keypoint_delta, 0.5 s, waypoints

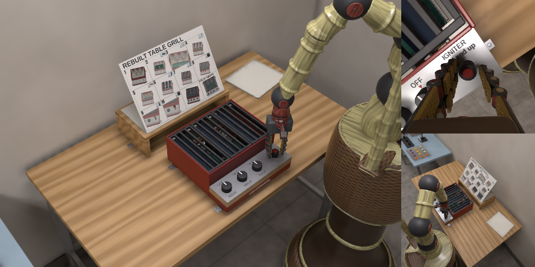R 289 1396 1318, 1 100 1, 99 -1 10, 38. Base. Camera 1503, 0 70 71, 100 0 0

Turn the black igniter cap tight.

R500500501534500451465500546 B500500500
